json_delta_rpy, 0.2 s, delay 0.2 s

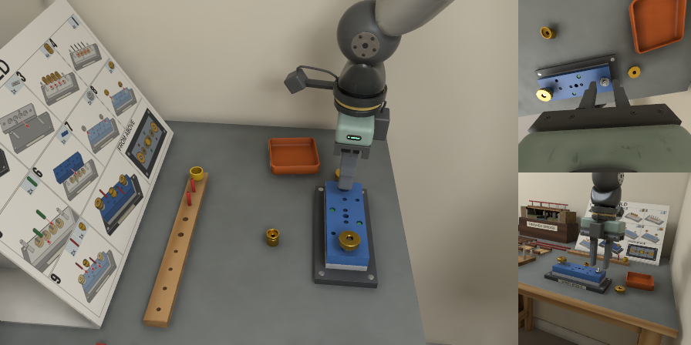R 464 -236 71, 0 -1 -100, -11 -99 1, 30. Base. Camera 546 321 532, 7 -76 -64, -100 -9 0

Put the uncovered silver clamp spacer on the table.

{"arm": {"position": {"x": 0.6, "y": 0.5, "z": -1.1}}}
